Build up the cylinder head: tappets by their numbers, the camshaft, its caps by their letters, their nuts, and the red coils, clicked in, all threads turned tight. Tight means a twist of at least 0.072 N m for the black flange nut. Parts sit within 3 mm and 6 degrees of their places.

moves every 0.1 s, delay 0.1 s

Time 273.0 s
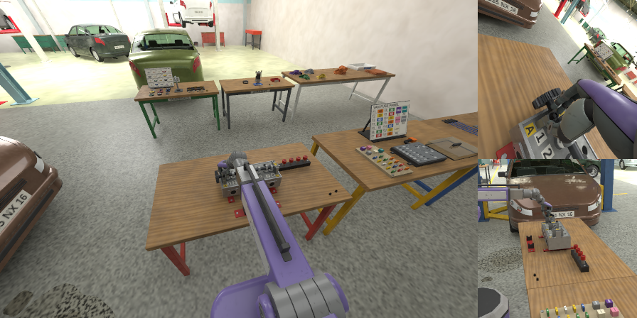C542 R475676413500600500430500571022t515529622i523566623m506566623r491531578l482532570e504625371

R501499500500501500500t500502500i500499500m500498500
R501499500500502500500t500506500i500496500m500495500
R501499499500502500500i500495500m500495500
R501499499500502500500t499505500i500495500m500495500
R501499499500503500500t499505500i500496499m500495500
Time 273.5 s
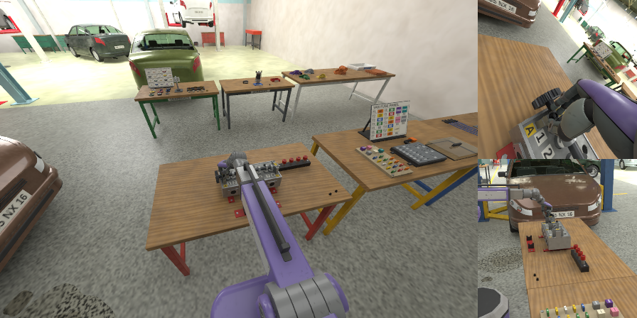C542 R475676413500600500431500572014t516533622i523563623m506562623r491531578l482532570e504625371

R501499500500503500500i500496499m500495500
R501499500500504500500t501505498i500498500m500497499
R501499499501505500500t502514493i499494498m499492495r500499496l501499497
R501499499501510500500t503524488i498490497m499488493l502499496
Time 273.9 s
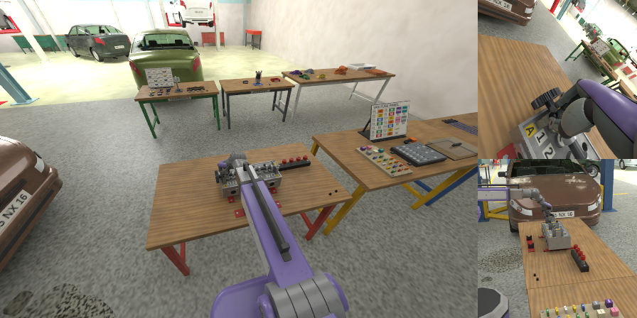C542 R475676413500600500435500576007t515536622i523558622m506560624r491531578l482532570e503624370

R501499499500516500500t502521490i498491498r500499496
R501499500500522500500t501515494i499495499m500490496r500499496l502500496
R501499500500524500500r500499496l501500496
R501499500500525500500r500499496
